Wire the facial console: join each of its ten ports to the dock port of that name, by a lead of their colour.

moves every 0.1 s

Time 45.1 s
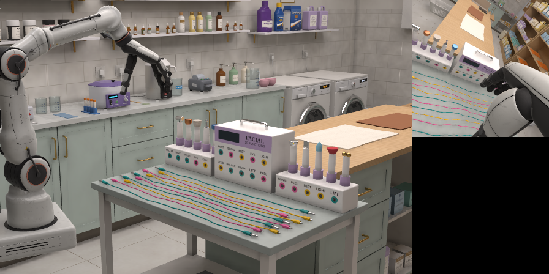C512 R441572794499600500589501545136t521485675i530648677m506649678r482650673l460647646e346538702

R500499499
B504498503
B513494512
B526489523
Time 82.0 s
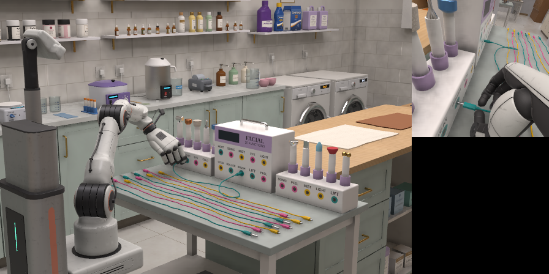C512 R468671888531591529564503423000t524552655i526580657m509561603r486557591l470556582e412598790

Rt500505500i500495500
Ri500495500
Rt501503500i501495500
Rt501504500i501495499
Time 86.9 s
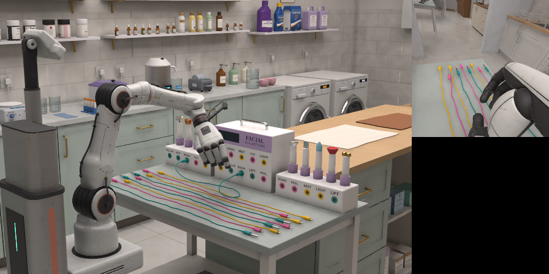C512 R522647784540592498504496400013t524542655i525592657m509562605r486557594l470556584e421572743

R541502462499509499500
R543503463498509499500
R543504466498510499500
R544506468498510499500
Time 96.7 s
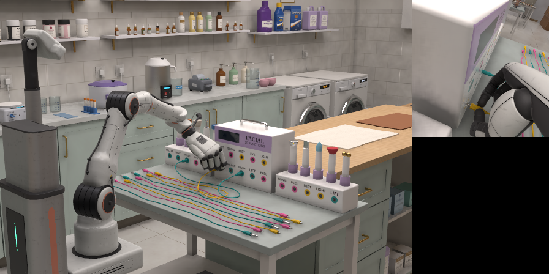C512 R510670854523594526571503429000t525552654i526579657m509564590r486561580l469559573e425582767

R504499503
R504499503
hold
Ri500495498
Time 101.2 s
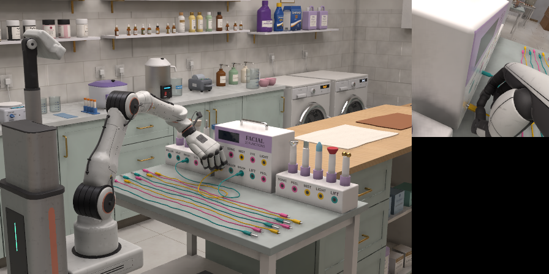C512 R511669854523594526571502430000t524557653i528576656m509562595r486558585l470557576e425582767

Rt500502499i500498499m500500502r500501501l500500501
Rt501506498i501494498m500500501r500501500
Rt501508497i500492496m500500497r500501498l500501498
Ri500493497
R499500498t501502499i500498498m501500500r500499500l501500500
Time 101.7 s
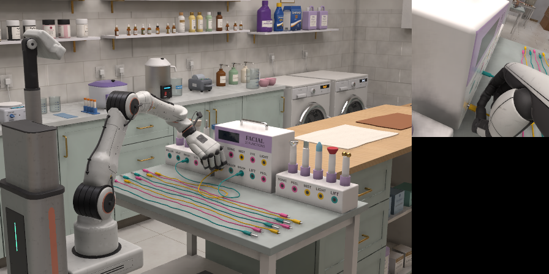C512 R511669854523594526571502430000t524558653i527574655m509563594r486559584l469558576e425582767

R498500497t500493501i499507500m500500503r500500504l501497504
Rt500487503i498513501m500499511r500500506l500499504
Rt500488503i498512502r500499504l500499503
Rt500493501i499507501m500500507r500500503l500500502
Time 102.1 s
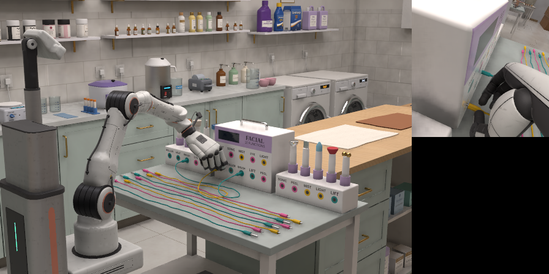C512 R510669853523594526571503429005t524547655i525586656m509561603r486558589l469556580e425582767

R499499498r500500503l500500502
R496499495r500500503l501500502
R493500492t500507500i500497500r500499503l501499504
R493500492i500495500
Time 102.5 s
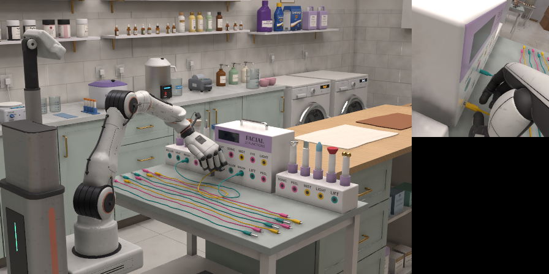C512 R509669852523594526571502429008t524545655i525588657m509562605r486558592l469556582e424581765

R494500494t500505500i501495500
R497500497t500503500i501495500
Ri501495500
Rt500503500i500495500
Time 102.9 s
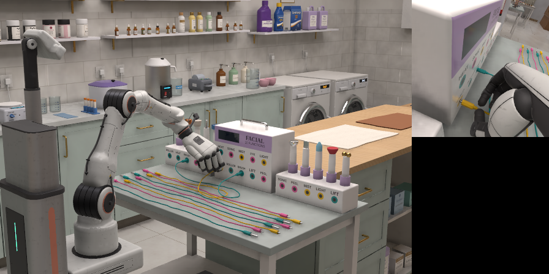C512 R507670851523594526571502429000t524553655i526581657m509562605r486557593l470555585e423580764

Rt500504500i500495500
Rt500504500i500495500
Rt500505499i501495499
R502497501t500501499i500498499
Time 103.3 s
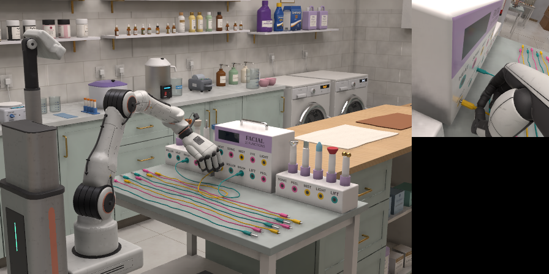C512 R507670851523594526571502429000t524557655i526576657m509562605r486557593l470555585e423580764

R504496503t501504497i501495497m500500498r500500498l500501498
R505497504t500502498i500497498m500499495r500500496l501500496
R506499504t500502499r500500496l501501496
R507499506m500500496r500500496l501501496
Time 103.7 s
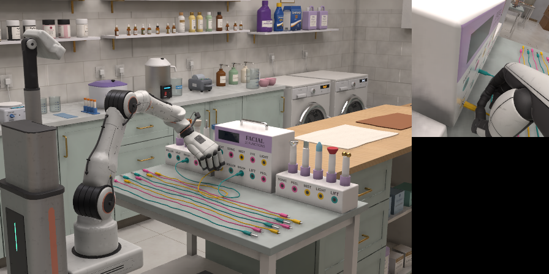C512 R509669852523594526571503429000t524557654i527575656m509561601r486557590l470556581e424581765

R508499507i500498500m500501497r500501497
Rt500503499i500497499
Rt501506498i501493498m500501497r499501498l500501498
Rt501509496i501491496m500500496r499501496l500501497
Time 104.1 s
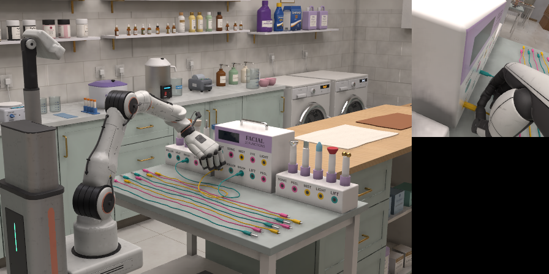C512 R509668853523594526570503429000t524558654i527575656m509562598r486558587l470557579e424582766

Rm500500496l500501497
hold
R502501502t501504497i501495497
R499501498t500495500i499505500m499499504r500499503l501499502
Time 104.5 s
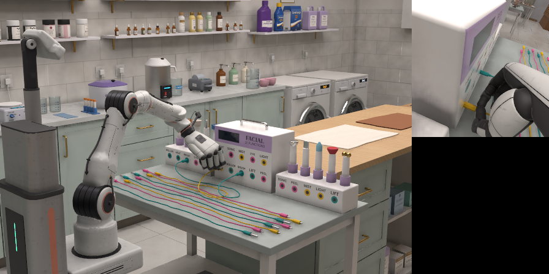C512 R509668853523594527570503429000t524558654i527575656m510562594r486559583l469558575e424581766

R497501496t500486501i498514500m499500507r500499506l501498507
R496500495t500485502i498516501m500500506l501498507
R495493494m500500503l500499506
R493485493m500500503r500500503
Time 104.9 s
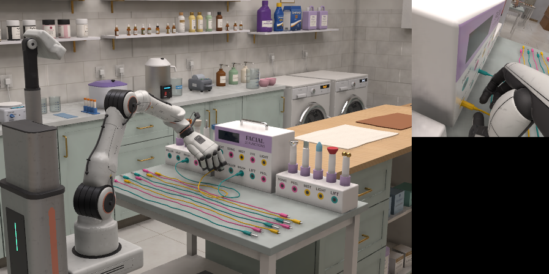C512 R508669852523594526571502429009t524545655i525589656m509562600r486558589l470556582e423580764

R488479493500497500500m500500503r500500503
R482477494500492501500m500500503r500500503
R478483498501487501500m500500503
R478492503501484502500
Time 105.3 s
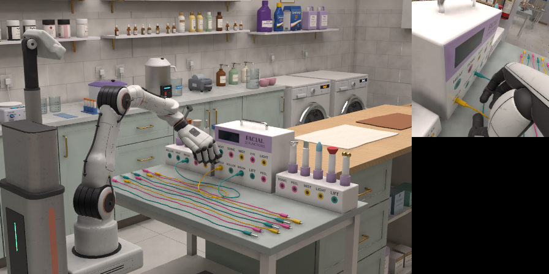C512 R501660850519593530578503438013t524542655i525591656m509561604r486558593l469556584e418575756

R479498507501483502500
R479500509501482502500
R479500509501482501500
R479500509501482501500
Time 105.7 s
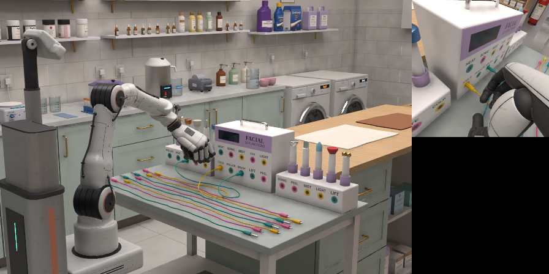C512 R491660854509594534592506461013t524542655i525591656m509561605r486558593l469556584e414572749

R479501509502482502500
R480501509502482502500
R480500509501482502500
R480500509501482502500
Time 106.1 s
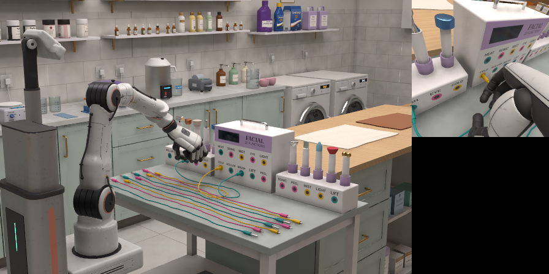C512 R481661859497593536599508487013t524542655i525591656m509561605r486558593l469556584e412571743

R480501509502482502500
R480501510502482502500
R480501510501481502500
R480501510501481502500
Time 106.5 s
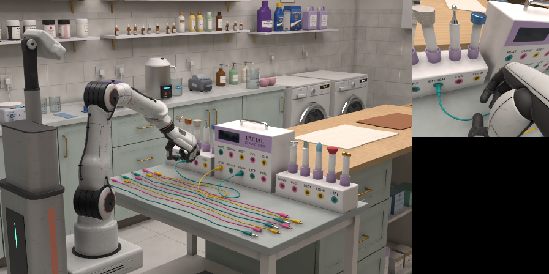C512 R472662864485593535598510515013t524542655i525591656m509561605r486558593l469556584e411570740

R481501509502482503500
R480501509502482503500
R480501510502482502500
R480501511502482502500
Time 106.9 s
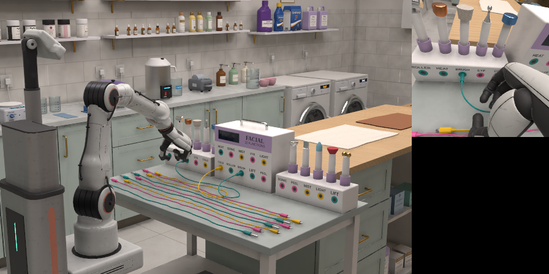C512 R463662868475592531592512538013t524542655i525591656m509561605r486558593l469556584e411570740

R480502511501482502500
R480505511501483502500
R481510511502485502500
R482516512502487502500
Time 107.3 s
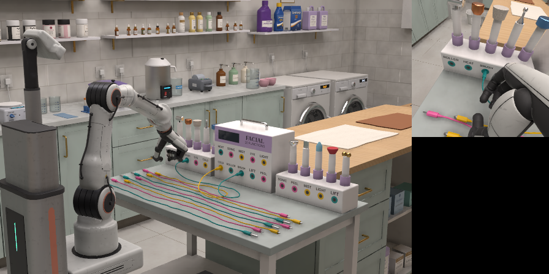C512 R454664872466591524579513560013t524542655i525591656m509561605r486558593l469556584e412571744

R486517510501492502500
R491516507
R495510503501499501500
hold
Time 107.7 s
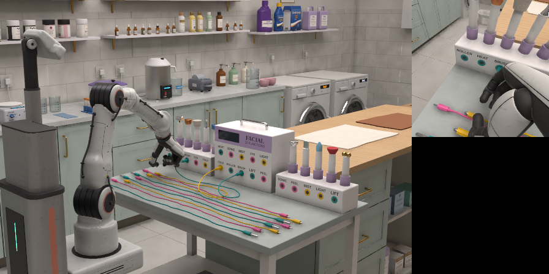C512 R448671876462590521572514568013t524542655i525591656m509561605r486558593l469556584e414572748

R500500499
hold
hold
hold
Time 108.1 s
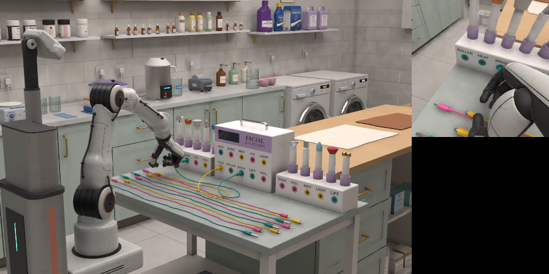C512 R448672877462590522572514568013t524542655i525591656m509561605r486558593l469556584e414572748

R499499498501497499500t500504500i500496500
R499499498502493499500t500505499i500495500
R499500499503491498500t500504500i501495500
R499501499503490498500t500499499i500499499
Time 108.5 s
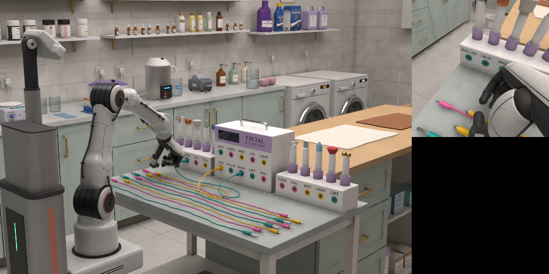C512 R448672876462590521566511575006t525546655i525587657m509561605r486558593l469556584e415572748

R499501498503489498500t500502499i500497499m500500498r500500499l501500499
R499501498504489498500t500502500i500499500m500501500r500500501l501500500
R498502498504489498500t500501499i500497499m500500499r500499500l501500499
R498502498503489499500t500500501i500500501m500500502r500500501l500500501
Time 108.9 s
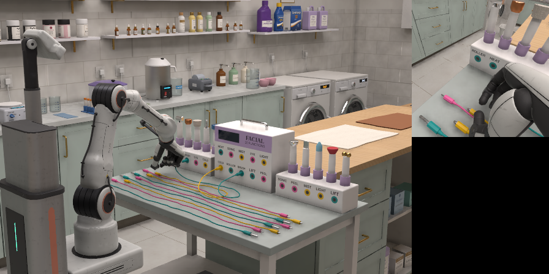C512 R447673876462590519553505585004t525548654i525585656m509562604r486557593l470556584e416573749

R499503499503490499500t500502499i500498499m499500500r500500499l500500499
R499504499503491498500t500500501i500500501m500500501r500500501l500500501
R499509498502493499500
R500513498501496500500
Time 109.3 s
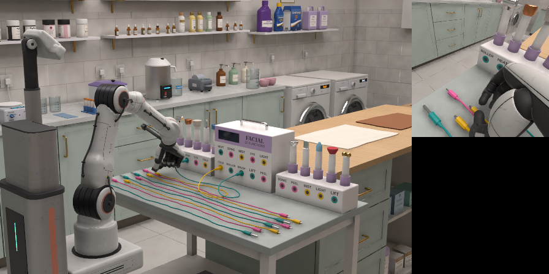C512 R446676876461591517541500591004t525548654i525585657m509561605r486557594l470556585e418574751

R501512501
R502506504
R502502505
R503501505
